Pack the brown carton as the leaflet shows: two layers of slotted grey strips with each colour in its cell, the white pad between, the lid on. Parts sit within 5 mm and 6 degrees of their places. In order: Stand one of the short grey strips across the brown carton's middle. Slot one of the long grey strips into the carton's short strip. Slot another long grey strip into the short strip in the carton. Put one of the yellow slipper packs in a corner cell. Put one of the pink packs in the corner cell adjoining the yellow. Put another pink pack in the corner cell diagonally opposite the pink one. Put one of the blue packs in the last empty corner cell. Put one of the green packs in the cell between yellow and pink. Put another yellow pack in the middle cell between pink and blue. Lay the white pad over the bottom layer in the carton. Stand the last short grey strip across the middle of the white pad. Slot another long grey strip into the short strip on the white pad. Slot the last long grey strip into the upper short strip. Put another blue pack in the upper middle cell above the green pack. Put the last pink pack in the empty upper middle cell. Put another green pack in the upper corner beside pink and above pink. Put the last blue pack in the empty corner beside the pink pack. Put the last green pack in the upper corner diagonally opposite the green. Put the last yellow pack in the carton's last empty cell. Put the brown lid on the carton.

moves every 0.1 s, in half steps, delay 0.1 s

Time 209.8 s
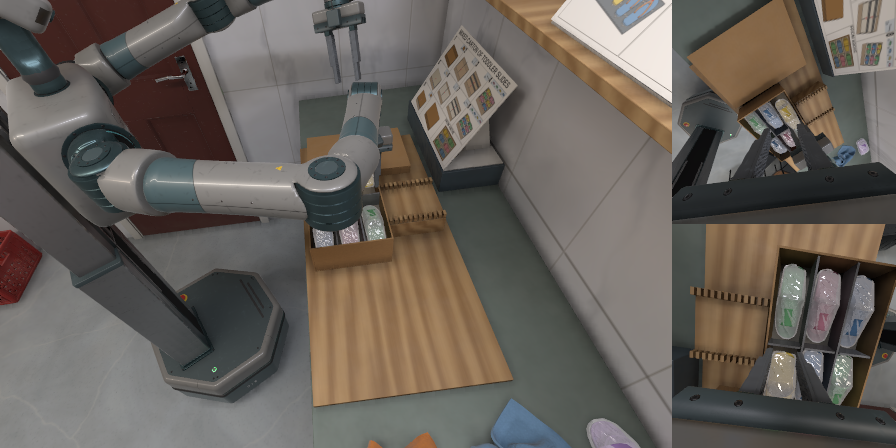C550 R510669428501600493401500489042e492594351 L500614475510592462594479474048e409570506

R497510510460500493500e509492604
R495508509460500493500e505492605
R496506507466500495500
R496504507474500497500
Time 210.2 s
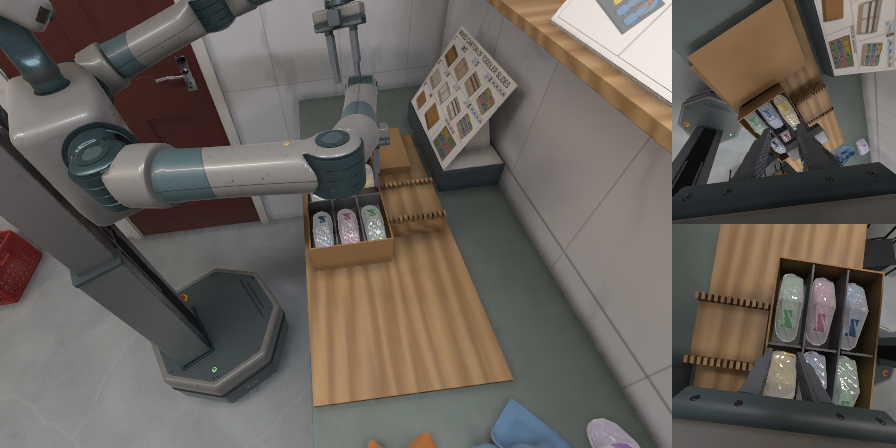C550 R510671429503596471401500489042e493592368 L500614475510592462594479474048e410570506

R497500503484500498500
hold
hold
hold
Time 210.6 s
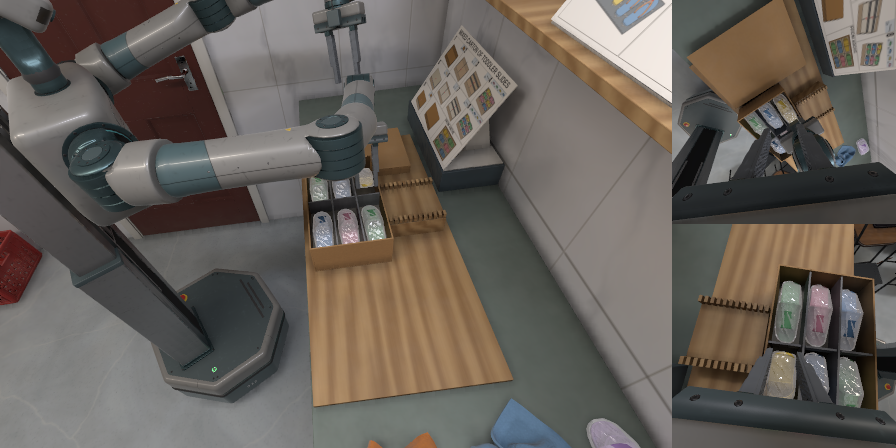C550 R510672430504592462401500489042e493592373 L500614475510592462594479474048e410570506

hold
R498498501500500500510 L489508493504486501540
R498496501502500499507 L483520485508468502540
R496486501512500501500 L474534472513446506537
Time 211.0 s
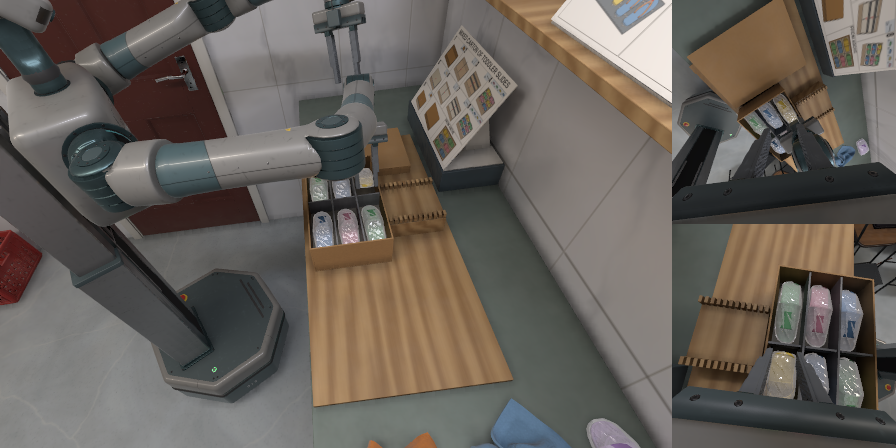C550 R510672430504592462401500489052e493592373 L500615474511593464595480478069e408569510

R495472495524496502500 L468542464516430509500
R498468470531480506500 L464546457518422511500
R500470440531460506500 L462550455517418515500
R499478413527440507500 L461550454514416516500
